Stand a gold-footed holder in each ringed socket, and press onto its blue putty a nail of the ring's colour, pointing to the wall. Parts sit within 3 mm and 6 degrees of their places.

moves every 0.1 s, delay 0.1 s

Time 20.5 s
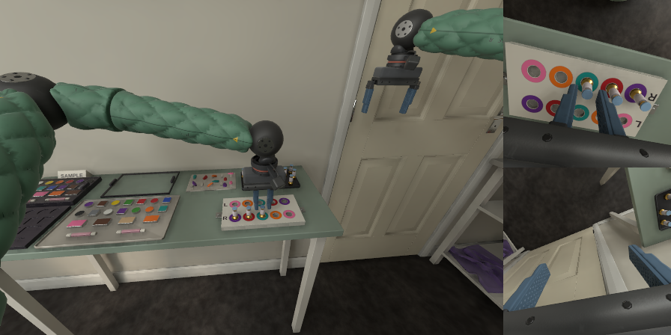C531 R608539404500600500400500507110e664504292 L508598357500600500400500491027e385519349

hold
L501491500
L503485504
L511485517
L520492531e524502511
L528497543e533504515
L533498551e540509518
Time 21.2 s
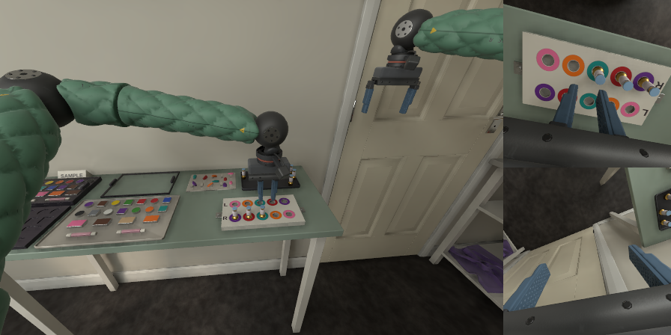C531 R608538404500600500400500507110e664504292 L513593364500600500400500491027e389518351

L534499552e541512518
L534500552e544512517
L533500551e546513516
L531501548e544514514
L524501537e536513511
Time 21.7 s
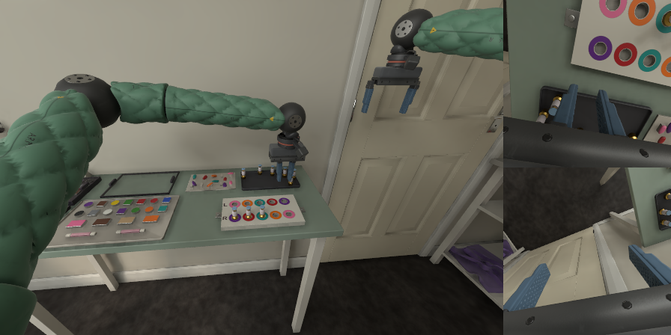C531 R608539404500600500400500507110e663504292 L531593390499600499400499491027e409521358

L516500525e526509507
L508498513e516508505
Le508507503
hold
hold
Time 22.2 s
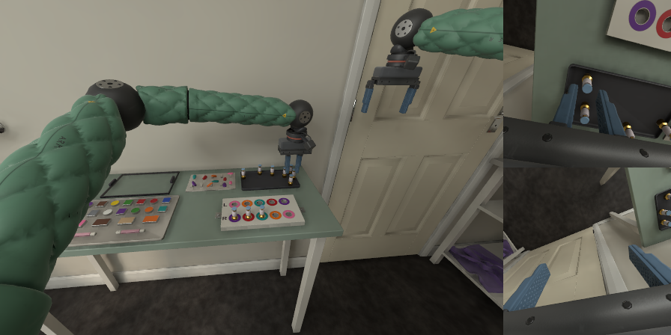C531 R607539404500600500400500507110e663504292 L538594402500600500400500491027e419523361

L499507499
L499516499
L499520499
L499517499
L499512499
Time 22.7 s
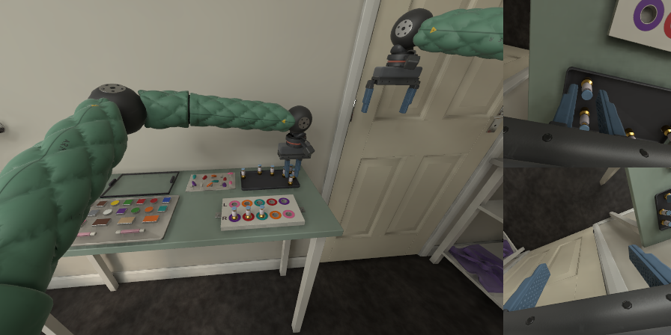C531 R607539404500600500400500507110e663504292 L538599402500600500400500491027e419526362

L499506499
hold
L499499499
L499499499500500500483
hold
hold
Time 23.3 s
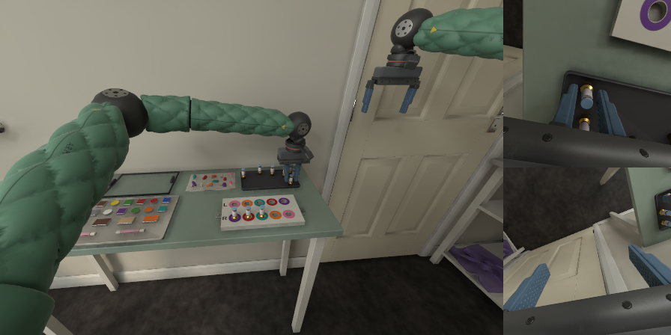C531 R607538404500600500400500507110e663504292 L538603402500600500400500491027e419528362

hold
hold
hold
L499488499500500499495
L498478499
L493472496e499489497
